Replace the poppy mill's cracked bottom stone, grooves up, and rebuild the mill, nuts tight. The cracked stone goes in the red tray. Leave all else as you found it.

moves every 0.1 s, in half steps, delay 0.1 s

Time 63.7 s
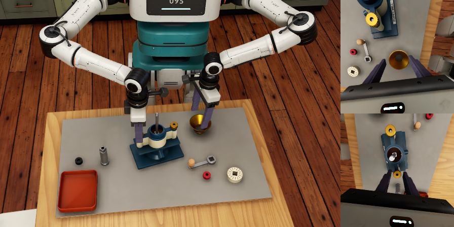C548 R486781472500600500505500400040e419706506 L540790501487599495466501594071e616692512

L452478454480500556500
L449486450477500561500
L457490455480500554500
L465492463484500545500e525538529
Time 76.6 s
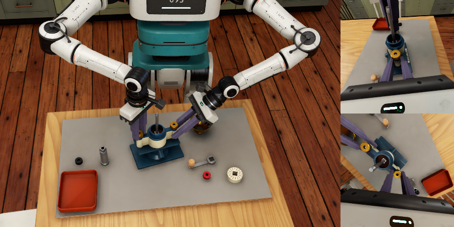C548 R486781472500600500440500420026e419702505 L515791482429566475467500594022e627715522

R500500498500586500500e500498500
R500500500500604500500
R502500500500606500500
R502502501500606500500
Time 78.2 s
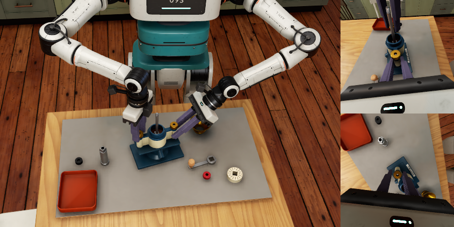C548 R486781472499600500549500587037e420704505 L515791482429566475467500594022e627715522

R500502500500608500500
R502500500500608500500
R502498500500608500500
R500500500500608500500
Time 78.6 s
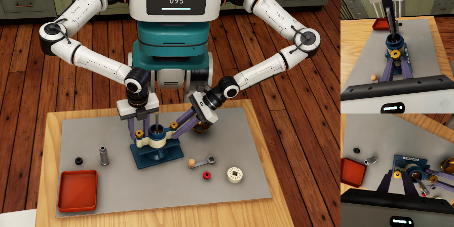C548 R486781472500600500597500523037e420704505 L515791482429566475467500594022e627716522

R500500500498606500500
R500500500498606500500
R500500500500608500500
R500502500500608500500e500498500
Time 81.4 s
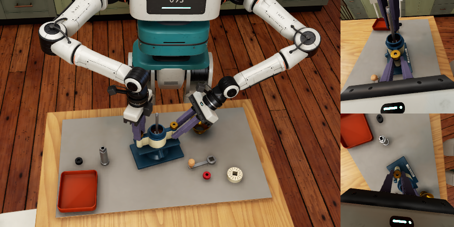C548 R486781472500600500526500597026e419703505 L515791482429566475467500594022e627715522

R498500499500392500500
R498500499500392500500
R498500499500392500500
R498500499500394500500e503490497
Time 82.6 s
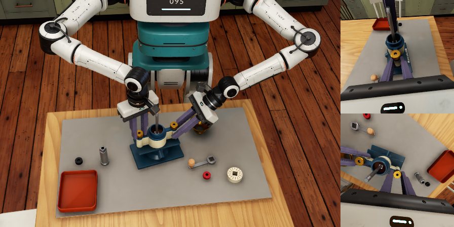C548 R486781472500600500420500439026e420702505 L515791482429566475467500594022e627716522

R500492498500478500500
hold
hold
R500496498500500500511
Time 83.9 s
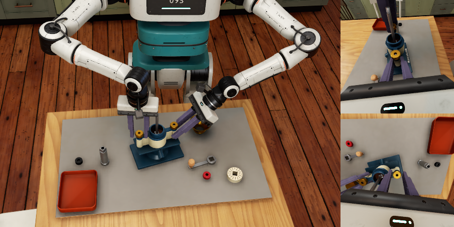C548 R486780471500600500401500515037e420703505 L515791482429566475467500594022e627716522

R502500500500600500500
R502500500500600500500
R500500500500602500500
R500500500500602500500
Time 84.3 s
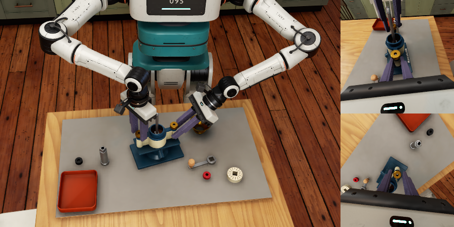C548 R486780472500600500440500580037e420702505 L515791482429566475467500594022e627716522

R500502500500600500500
R500502500500594500463
R500500498500562500500
R500500498498528500500
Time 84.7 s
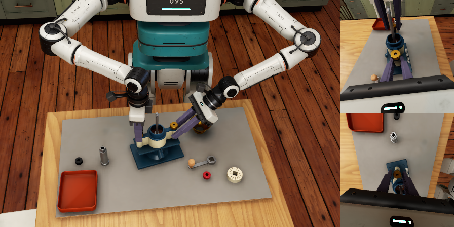C548 R486781472500600500511500599037e420703505 L515791482429566475467500594022e627716522

R500500500
R500500498500494500500
R500500498500456500500
R500500498500418500500e498488500
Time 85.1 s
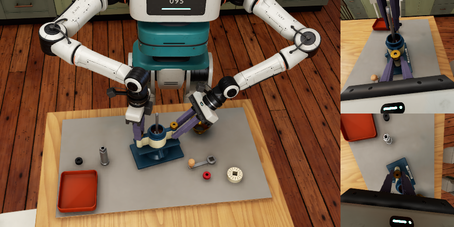C548 R486780472500600500522500598026e420704505 L515791482429566475467500594022e627716522

R500500498500400500500
R500500498500398500500
R500500498500398500500
R500500498500398500500
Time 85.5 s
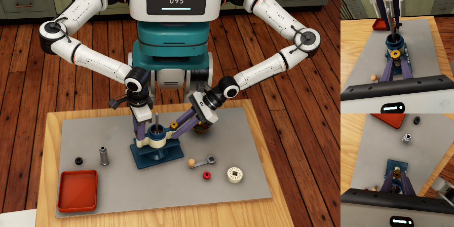C548 R486780472500600500454500589026e420702505 L515791482429566475467500594022e627716522

R500500500500398500500
R500500500500398500500
R500500500500398500500
R500500500500398500500
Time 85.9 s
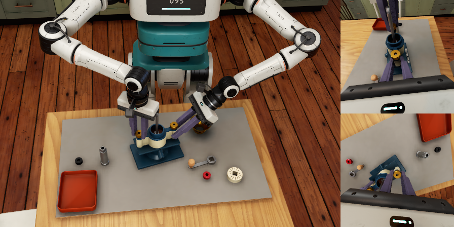C548 R486780472500600500405500530026e420702505 L515791482429566475467500594022e627716522

R500500500502398500500
R498500500502400500500e500494500
R498500500500400500500
R498500500500406500500
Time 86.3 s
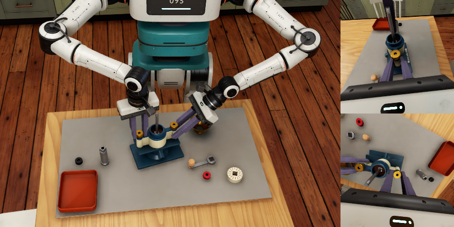C548 R486780472500600500411500454026e419702505 L515791482429566475467500594022e627716522

R498496499500440500500
R498492499
hold
hold
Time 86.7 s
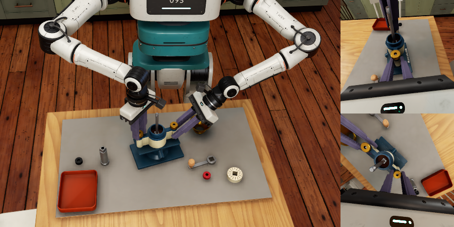C548 R486780472500600500441500420026e419702505 L515791482429566475467500594022e627716522

R498496499500498502510
R498498499500504502500
R498500499500544500500
R498500499500586500500
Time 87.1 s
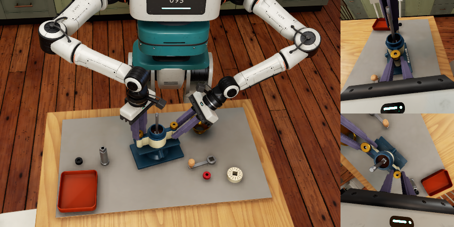C548 R486780472500600500437500422026e420702505 L515791482429566475467500594022e627715522

R498500499500604500500e500498500
R500500500500608500500
R502500500500606500500
R502502500500606500500
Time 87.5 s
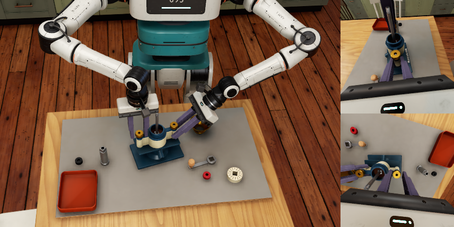C548 R486780471500600499401500490036e419702505 L515791482429566475467500594022e627715522

R500500500500606500500
R500500500500604500500e498496500
R500500500500604500500
R500500500500606500500
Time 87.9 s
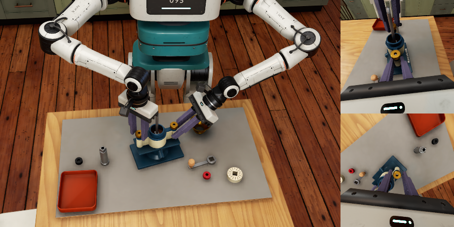C548 R486780471499600500418500557036e420702505 L515791482429566475467500594022e627715522

R502500500500606498500
R500500500500606498500
R500500500500606500500
R500500500500606500500e500498500
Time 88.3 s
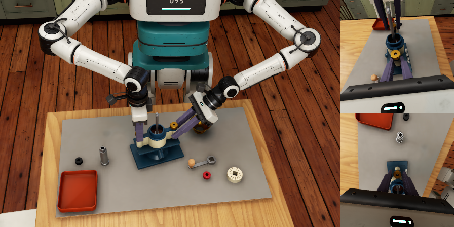C548 R486780471500600500485500599036e419703505 L515791482429566475467500594022e627716522

R500500500500606500500
R500500500500598500464
R500500500500564500500
R500500500500528500500
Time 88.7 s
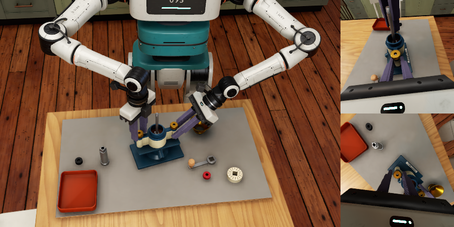C548 R486780472500600500564500577036e419703505 L515791482429566475467500594022e627715522

R500500500500508500500
R500500498500494500500
R500500498500454500500
R500500498500414500500
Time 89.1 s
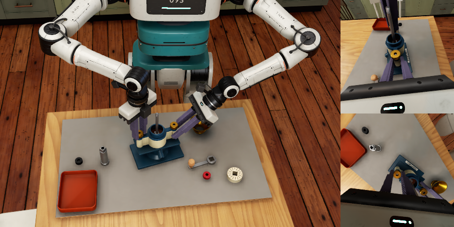C548 R486780472500600500564500577026e419703505 L515791482429566475467500594022e627715522

R500500498500398500500
R500500500500394500500e498494500
R500500500500394500500
R500500500500394500500
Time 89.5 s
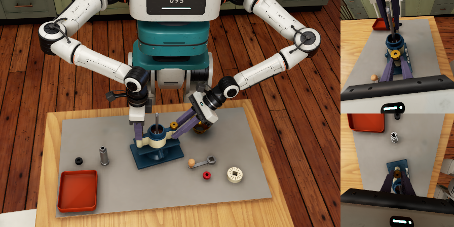C548 R486780472500600500491500600026e419703505 L515791482429566475467500594022e627716522

R500500500500394500500
R500500500500394500500
R500500500500394500500e500494500
R500500500500394500500
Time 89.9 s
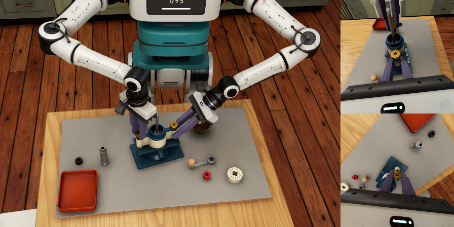C548 R486780472500600500422500562026e419703505 L515791482429566475467500594022e627716522

R500500500500394502500
R500500500500394502500
R500500500500392500500
R500500500500392500500
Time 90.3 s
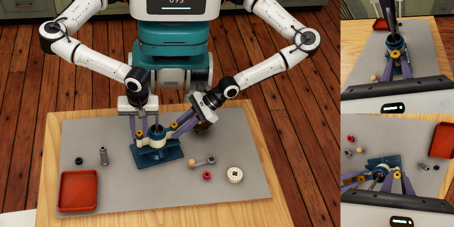C548 R486780472500600500401500485026e420702505 L515791482429566475467500594022e627715522

R500500500500394500500
R500500500500402500500
R500496498500440500500e502490500 Le500502500
R500492498500480502500
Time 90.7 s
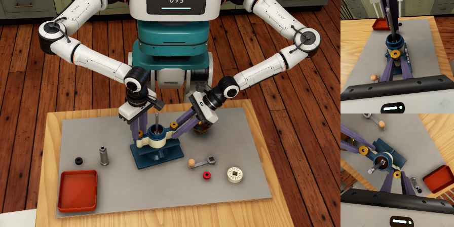C548 R486780472500600500437500422026e419702505 L515791482429566475467500594022e627715522

hold
R500498500500500500500
hold
hold
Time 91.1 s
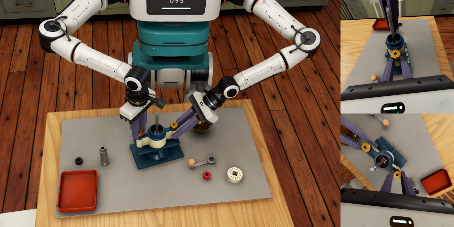C548 R486779472500600500440500420026e420701505 L515791482429566475467500594022e627715522

R500486500 L500500500500500502514
R500474498500502500500
R497462495500508500500
R493456489500518500500
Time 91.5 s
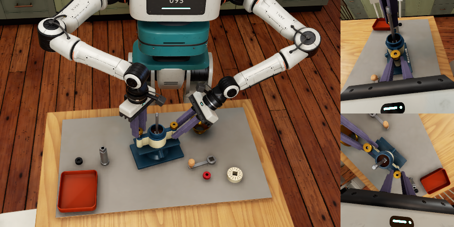C548 R486776471500600500439500420026e419700505 L515791482429566475467500594022e627715522

R488460476500538500500
R482476465500558500500 L499498502
R478504460500568500500 L507492504500500500500
R478532458500572500500 L516484509
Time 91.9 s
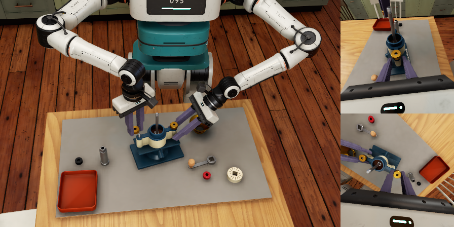C548 R482769465500600500416500446026e419696506 L515791481429566475467500594036e627715522

R477556456500576500500 L532470513500502500500
R476570456498578500500 L541458517500504500504
R479564462498568500500 L532460515501512496500
R482554467498556500500e508516498 L517466510503520493500e501446498
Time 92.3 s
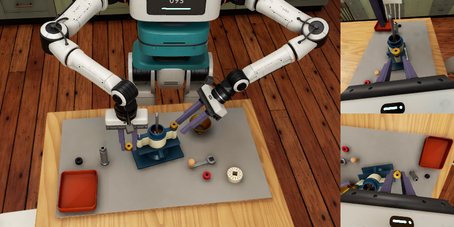C548 R477782456500600500400500501026e421702505 L523784484429566476469500595036e633708526

R483550469498554500500e513518495 L508468508502524491500
R481556463500562500500 L503464512501542487500
R480566459500570500500 L496458511502564481500
R478564460498568500500 L491466512501576479500
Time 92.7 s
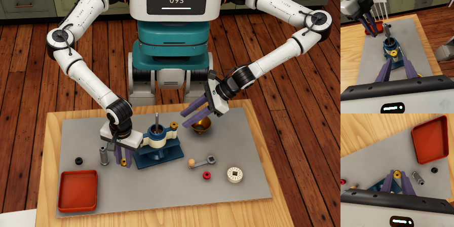C548 R473794448500600501411500546026e424708503 L525776486432573496495501600040e633701525

R482554467498556500500 L491480512497580478500
R489548480498536500500 L494492510493580479500
R496548491498518500500 L497500505489578480500
R497540497 L499504502485578481500
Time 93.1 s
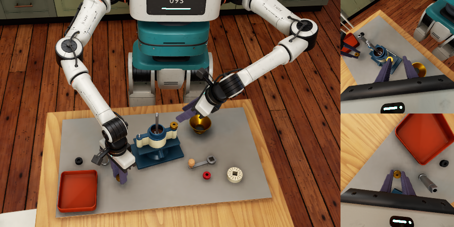C548 R470806442500600500433499574026e430715502 L523772488452583529553501585040e617700513

R500526498 L498504500481580482500
R500514500 L497504497478580487500
L499504494477578489500
L498504492477578491500
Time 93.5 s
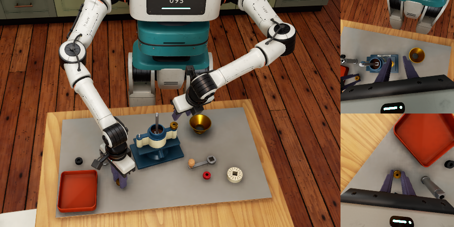C548 R469811442500600500434500575026e433718502 L522772488484592536592501539040e598698504

L495504489476578495500
L491502488477578499500
L491502488478578503500e475482498
L489502486477578507500e490480500
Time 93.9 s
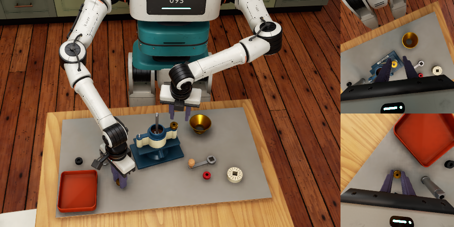C548 R469811442500600500434500575026e433718502 L521773486505597522598500479040e586695501

L487502487478578511500
L485502489482572512500
L485500489486564511500
L488500493490546511500
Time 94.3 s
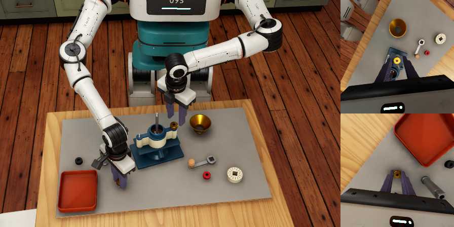C548 R469811442500600500434500575026e433718502 L518773483504600504571500429040e586693501

L493500496496528507500
L498500499499514502500
L498500500
hold
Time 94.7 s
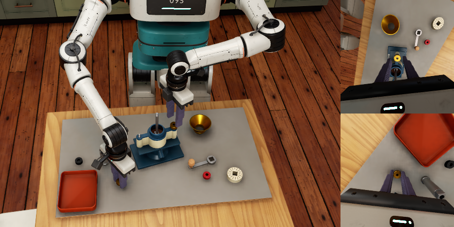C548 R469811442500600500434500575026e433718502 L516773483500600500555500417040e588693502

hold
R500504500500500500515 L500506500500508500500
L500514498500518502500
L500524498500520502500
L501532498500516500500
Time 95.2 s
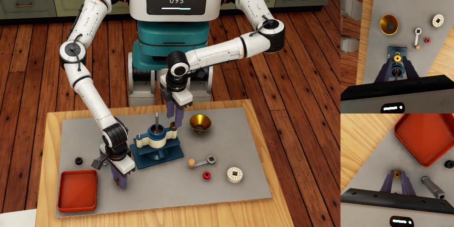C548 R469811442500600500434500575026e433718502 L516774482500600500550500413040e588694502

L500530500500510498500
R500498500 L500524500500504500460
R500486502 L500514500
R500472500500500500496
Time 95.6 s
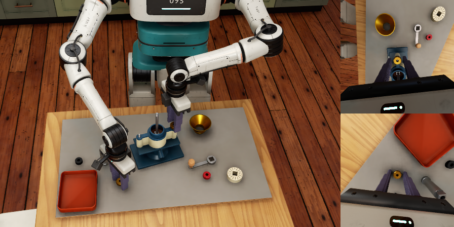C548 R470812442500600500434500575041e433719502 L516781482500600500542500409040e587697501

R500450500501500498500
R501430506503502495500
R503416514508506490500
R507412523515510484500
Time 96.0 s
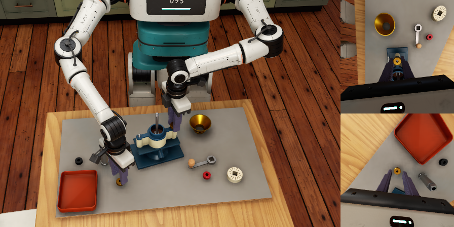C548 R470801442501600500435501576037e429713502 L516781482500600500542500409026e587698501

R511430539523514474500
R517454554528520463500
R523476571535526449500
R524486579537530440500
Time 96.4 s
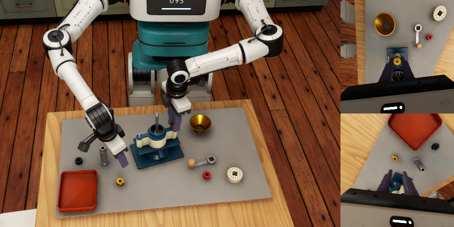C548 R472786451522597514444501583037e420710506 L516781482499600500542500409026e587698501

R521490571532528443500
R517492556524524451500
R513494538515516466500
R507496523510508479500
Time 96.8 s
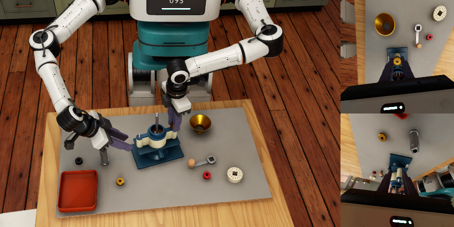C548 R477783466562574525462500593037e406719517 L516781482499600500542500409026e588698501

R504498509506504488500
hold
hold
hold
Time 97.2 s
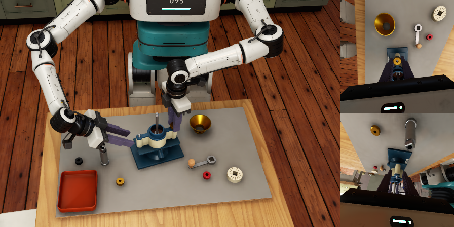C548 R478782469571566525466500594037e404722520 L516781482499600500542500409026e588698501

R505506505
R512512507
R523520509e504504499
R531528511e506504499
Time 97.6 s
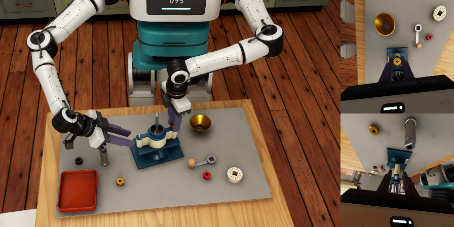C548 R479783469571566526466500594037e404722520 L516781482499600500542500409026e587698501

R531528511
R525524511
R518518508
R513512505
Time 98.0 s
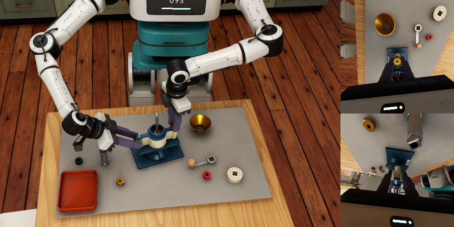C548 R486789472571566526466500594037e406724519 L516781482499600500542500409026e587698501

R507506503
hold
hold
R500500498500502500463
hold
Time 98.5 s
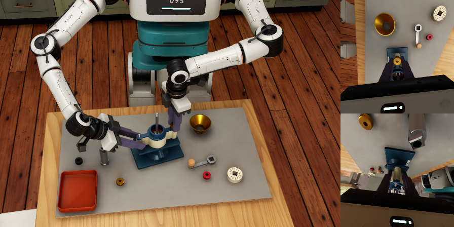C548 R487791472571566526466500594037e407725519 L516781482499600500542500409026e587698501

hold
hold
hold
R500498500
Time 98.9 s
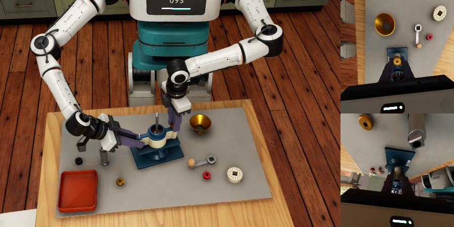C548 R487791472571566525467500594022e406725519 L516781482499600500542500409026e587698501

hold
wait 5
R500496500 L500500500500454500500
L500500500500408500500
L500500500500394500500e498488500
